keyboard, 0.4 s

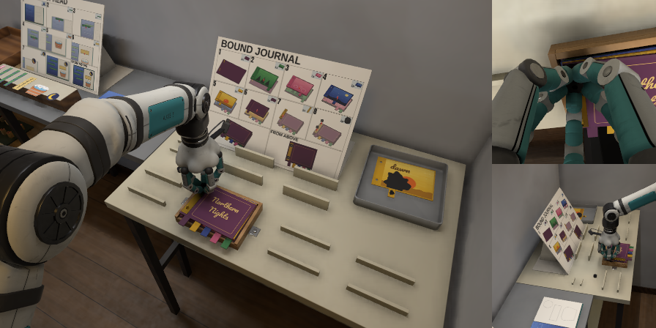R -128 651 564, 0 100 0, -3 0 -100, 14, tips 0 -14 146, 12 -8 146, 9 13 147, -9 12 147, -14 -5 146. Base. Camera 703, -2 72 70, 100 3 0

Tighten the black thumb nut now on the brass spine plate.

> r1 s1 q28 z4 thumb 0 -3 1 index 4 -2 2 middle 4 4 1 ring -3 3 1 little -3 -1 1
